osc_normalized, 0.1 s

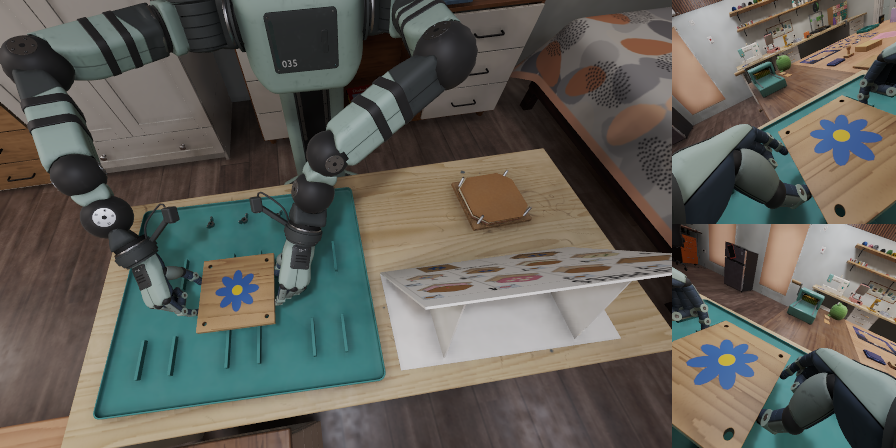R 587 -256 69, 0 46 -89, 100 0 0, 31, tips 12 9 104, 13 68 105, 5 37 62, -9 34 55. L 584 -101 68, 1 -46 -89, -100 -3 0, 30, tips 12 -10 105, 13 -69 106, 5 -36 62, -9 -34 55. Base. Camera 795 10 619, -52 2 -85, 10 99 -4

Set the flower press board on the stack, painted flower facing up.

[-0.084, 0.002, 0.000, 0.000, 0.000, 0.000, 0.24, 0.000, 0.000, 0.000, 0.000, 0.000, 0.000, 0.000, 0.000, 0.000, 0.000, 0.000, 0.000, -0.084, -0.001, -0.001, 0.000, 0.000, 0.000, 0.26, -0.006, -0.004, -0.001, 0.000, 0.000, 0.000, 0.000, 0.000, 0.000, 0.000, 0.000, 0.000, 0.000, 0.000, 0.000]
